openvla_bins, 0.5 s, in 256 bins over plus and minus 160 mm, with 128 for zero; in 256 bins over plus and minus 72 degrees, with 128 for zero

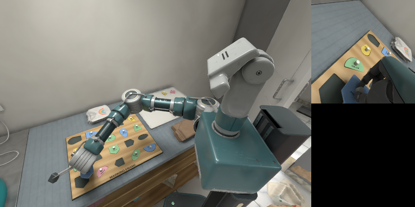R -342 318 684, 0 79 61, -64 -47 61, 2, tips 16 34 125, 16 57 126, 7 44 65, -10 42 57, -22 41 52. Base. Camera 735, 2 -80 -60

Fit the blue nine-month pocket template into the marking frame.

113 149 114 128 127 128 0 128 128 128 128 128 128 128 128 128 128 128 128 128 128 128 128 128 128
